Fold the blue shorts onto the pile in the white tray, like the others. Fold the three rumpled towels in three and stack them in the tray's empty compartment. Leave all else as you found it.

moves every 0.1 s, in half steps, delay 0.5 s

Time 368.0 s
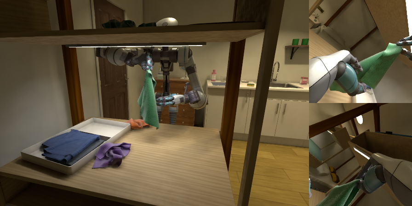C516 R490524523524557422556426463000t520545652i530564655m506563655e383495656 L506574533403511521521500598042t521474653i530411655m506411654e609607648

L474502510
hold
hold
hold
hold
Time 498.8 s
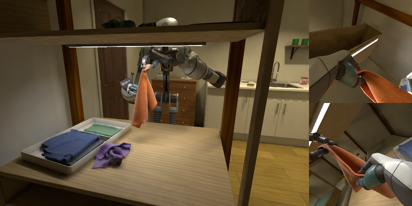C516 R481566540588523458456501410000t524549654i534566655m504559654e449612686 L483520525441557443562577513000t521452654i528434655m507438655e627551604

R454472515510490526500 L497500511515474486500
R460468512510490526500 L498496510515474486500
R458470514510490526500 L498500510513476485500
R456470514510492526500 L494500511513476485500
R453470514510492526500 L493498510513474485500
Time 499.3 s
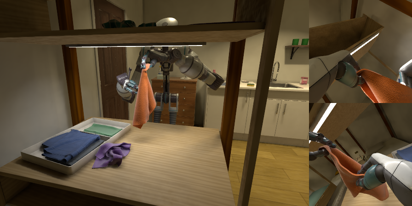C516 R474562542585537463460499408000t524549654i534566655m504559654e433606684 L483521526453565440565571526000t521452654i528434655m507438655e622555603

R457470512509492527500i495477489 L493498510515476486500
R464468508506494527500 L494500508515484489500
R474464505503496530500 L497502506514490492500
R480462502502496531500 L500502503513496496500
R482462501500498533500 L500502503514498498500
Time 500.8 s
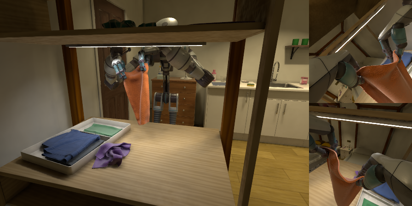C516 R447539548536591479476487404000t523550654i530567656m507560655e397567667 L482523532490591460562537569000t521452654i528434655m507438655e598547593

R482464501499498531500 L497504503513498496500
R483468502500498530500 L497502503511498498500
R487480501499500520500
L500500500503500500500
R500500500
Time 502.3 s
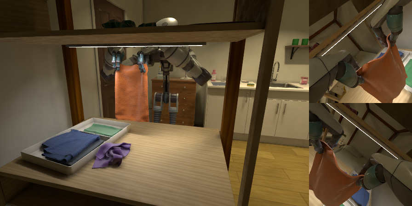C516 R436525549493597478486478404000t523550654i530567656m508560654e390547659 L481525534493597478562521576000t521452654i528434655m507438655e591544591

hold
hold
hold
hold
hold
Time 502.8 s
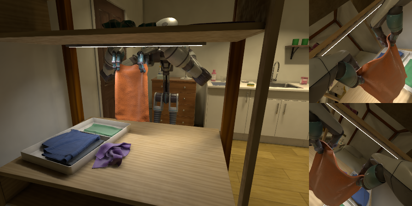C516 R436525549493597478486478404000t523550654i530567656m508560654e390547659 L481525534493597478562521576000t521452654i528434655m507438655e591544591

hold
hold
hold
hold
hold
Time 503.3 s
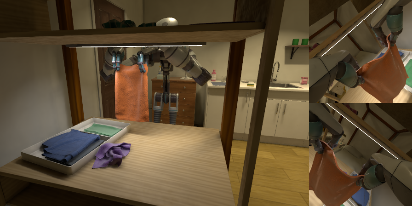C516 R436525549493597478486478404000t523550654i530567656m508560654e390547659 L481525534493597478562521576000t521452654i528434655m507438655e591544591

hold
hold
hold
hold
hold
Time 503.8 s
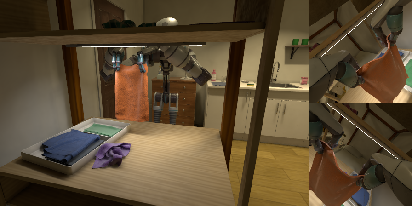C516 R436525549493597478486478404000t523550654i530567656m508560654e390547659 L481525534493597478562521576000t521452654i528434655m507438655e591544591

hold
hold
hold
hold
hold
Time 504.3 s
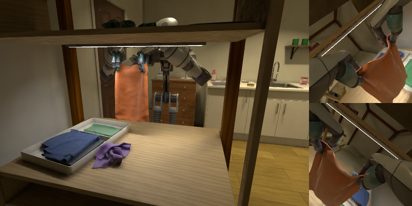C516 R436525549493597478486478404000t523550654i530567656m508560654e390547659 L481525534493597478562521576000t521452654i528434655m507438655e591544591

hold
hold
hold
R474502510 L476502509e485494495
R448504521503500500500 L450502519e465492494
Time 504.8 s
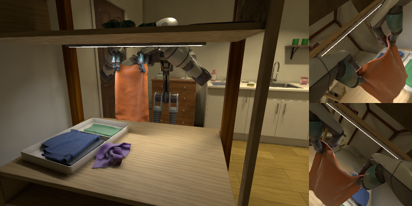C516 R436525549493597478486478404000t523550654i530567656m508560654e390547659 L481525534493597478562521576000t521452654i528434655m507438655e591544591

R432504527 L434502526501500499500
R431504528501502499500 L432500527
R434508528 L437506526
R439504526 L442504523501500501500
R441502524500502500500 L442500523501500501500
R439504526 L441502524
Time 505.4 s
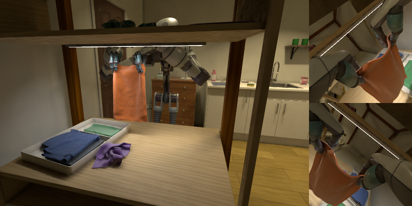C516 R430525551493598480486479403000t523550654i530567656m508560654e388548662 L475525536493597479562521576000t521452654i528434655m507438655e588543590

R435506527503502500500 L438504524
R435506527 L437504523501500499500
R437504526 L438502524503500500500
R437506526501502499500 L440502523e452488504
R437504526 L442502523e453488502
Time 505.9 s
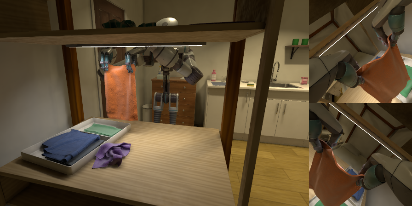C516 R414526558493598480484479404000t523550654i530567656m508560654e380548674 L459526543493598480562520576000t521452654i528434655m507438655e574542589

R438504527e475488547 L441502524500500500500e450488505
R438506527501502501500 L441506524
R441502524 L444500522
R461502514 L464500514
R486502505501500499500 L487502504
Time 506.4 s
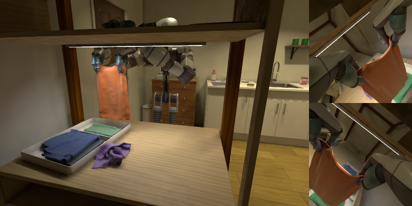C516 R395528566494598481482481404000t523550654i530567656m508560655e372547689 L441527549493598481562519576000t521452654i528434655m507438655e558539590

L503500497501500501500
hold
hold
hold
hold
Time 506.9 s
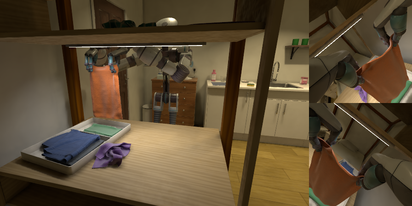C516 R383529571494598482481481404000t523550654i530567656m508560655e369545697 L429528554494598481562519576000t521452654i528434655m507438655e549538592

hold
hold
hold
hold
hold
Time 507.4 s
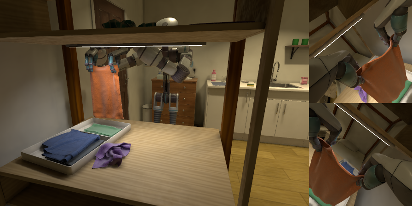C516 R384529571494598483481482403000t523550654i530567656m508560655e369545697 L430527554493598482562519577000t521452654i528434655m507438655e549538592

hold
hold
hold
hold
hold
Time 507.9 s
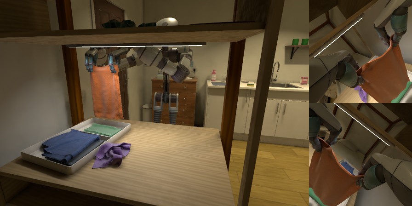C516 R384529571494598483481482403000t523550654i530567656m508560655e369545697 L430527554493598482562519577000t521452654i528434655m507438655e549538592

hold
hold
hold
hold
hold
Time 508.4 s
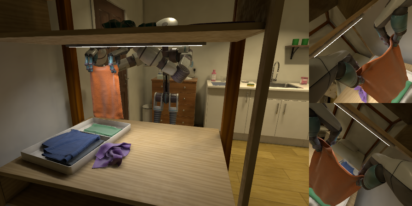C516 R384529571494598483481482403000t523550654i530567656m508560655e369545697 L430527554493598482562519577000t521452654i528434655m507438655e549538592

hold
hold
hold
hold
hold
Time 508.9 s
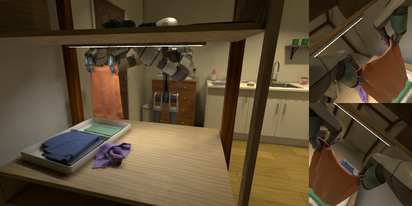C516 R384529571494598483481482403000t523550654i530567656m508560655e369545697 L430527554493598482562519577000t521452654i528434655m507438655e549538592

R500514503 L501514501501500499500
R500528506501502501500 L501530504
R500538506 L503538506
R498536504 L501534504501500499500
R498532504 L501530501
R499528501 L500530500503500500500
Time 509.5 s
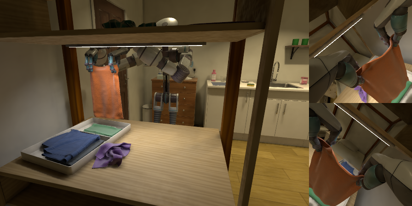C516 R384529571494598482481482403000t523550654i530567656m508560655e369545697 L430528554493598482562518577000t521452654i528434655m507438655e549538592

R499524499 L500526500
R499524496 L499524496
R497522494 L499522493
R498522491 L498522491
R495522486 L495522486
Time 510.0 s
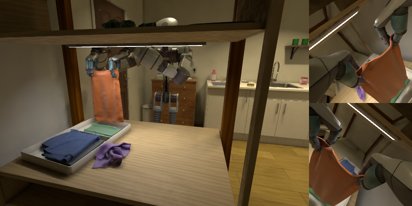C516 R384538572493598483481482404000t523550654i530567656m508560655e369548701 L430536555494598483562517577000t521452654i528434655m507438655e550543593

R491522478 L492522480
R490520474 L491520476e499496499
R490516474 L491516473
R490516474 L491514473
R490516474500500500500 L490516474500500500500
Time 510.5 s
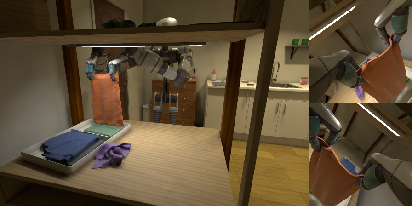C516 R383544570493598483481482404000t523550654i530567656m508560655e369551702 L429543553494599484562516577000t521452654i528434655m507438655e551547594

R490516474 L490518474
R490514474 L491516473
R491518476 L493518474
R491520476 L491520476
R490520477 L492522477
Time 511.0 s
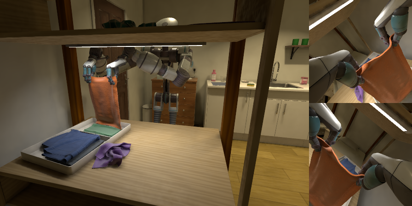C516 R381548564493598483481483403000t523550654i530567656m508560655e371552698 L427547547494599484562516577000t521452654i528434655m507438655e550546594

R491520478 L492522477
R492522480 L494522479
R492524480 L492524480
R491524481 L492526480
R492526483 L494526481
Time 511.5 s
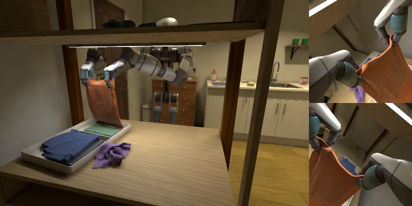C516 R378554557494598484481483403000t523550654i530567656m508560655e374554693 L424552540494599484562516577000t521452654i528434655m507438655e548547595

R492526483 L494526481
R495526483 L495526483
R494526484500500500500 L495526483
R494528484 L495526483500500500500
R494528484503500500500 L494528484501500499500
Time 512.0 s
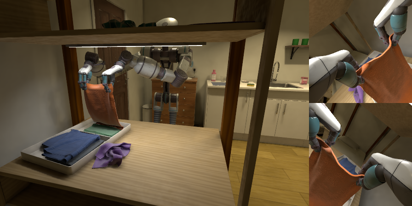C516 R376559552494598484481483403000t523550654i530567656m508560655e376556691 L423558535494599484562516577000t521452654i528434655m507438655e546548596

R495528486 L495528486
R495528488503500500500 L496530487503500500500
R495530491 L496530490503500500500e496500501
R495528491501500499500 L496530490
R496528493501500499500 L498528491501500499500
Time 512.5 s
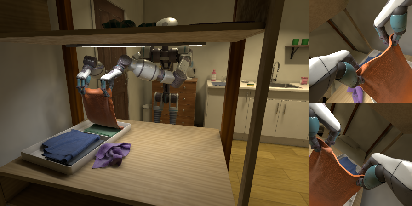C516 R375567547494599484481484403000t523550654i530567656m508560655e378558687 L421566530495599485562515577000t521452654i528434655m507438655e544549598

R499520496 L499520496
L500508497
hold
hold
hold
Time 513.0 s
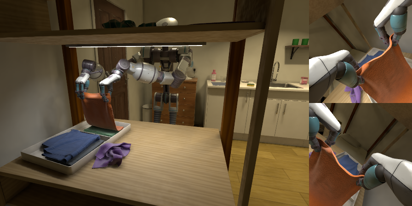C516 R373574545495599486480486403000t523550654i530567656m508560655e380560686 L420573528495599487562513578000t521452654i528434655m507438655e542550599

hold
L500500500
hold
hold
hold
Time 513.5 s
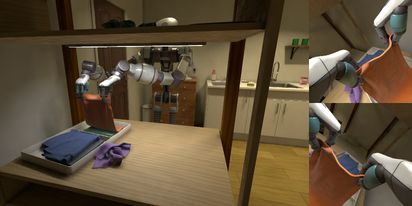C516 R374575545495599486480486403000t523550654i530567656m508560655e380561686 L420574527495599487562513578000t521452654i528434655m507438655e542550599

hold
hold
hold
hold
R499502501 L501502501
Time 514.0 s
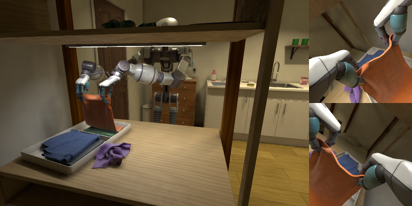C516 R374575545495599486480486403000t523550654i530567656m508560655e380561686 L420574527495599487562513578000t521452654i528434655m507438655e542550599

R503510506503500500500 L505510506
R507520513504502499500 L508520512503502500500
R511526517 L508526514504502499500
R509524519503502500500 L509524516504502499500
R508524520 L508522517
R509524522504500499500 L509524519503502500500
R509522522 L509524519504502499500
R509522522503502497500 L511522517
